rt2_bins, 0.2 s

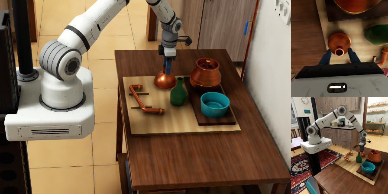R 515 414 101, -1 0 -100, 0 -100 0, 55. Base. Camera 131 -1398 1263, 13 80 -58, 99 -12 6

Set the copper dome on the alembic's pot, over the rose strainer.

0 128 128 122 128 128 128 126 128 128 128
